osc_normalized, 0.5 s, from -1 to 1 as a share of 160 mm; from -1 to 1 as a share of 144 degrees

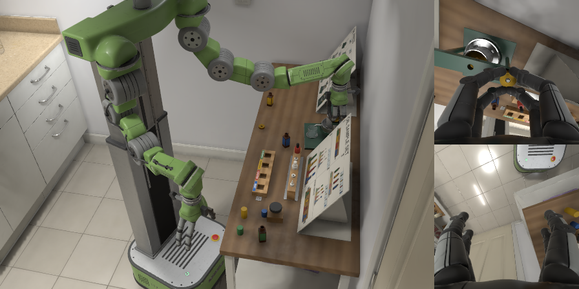R 414 -318 172, 0 0 -100, 0 100 0, 126, tips 18 -74 147, 18 74 147, -18 74 147, -18 -74 147. L 585 461 173, 1 1 -100, 63 -78 0, 3, tips 19 11 143, 18 -8 143, -18 -5 141, -18 5 141. Base. Camera 1034 -1021 1350, -44 61 -66, 84 54 -6

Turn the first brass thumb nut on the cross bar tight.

[-0.002, -0.001, 0.000, 0.000, 0.000, 0.000, -1.00, 0.000, 0.000, 0.000, 0.000, 0.000, 0.000, 0.000, 0.000, 0.000, 0.000, 0.000, 0.000, 0.014, 0.013, 0.010, 0.001, -0.001, -0.001, 1.00, -0.005, 0.035, 0.021, 0.000, -0.043, 0.040, 0.000, -0.042, 0.029, 0.000, 0.045, 0.035, 0.000, 0.000, 0.000]
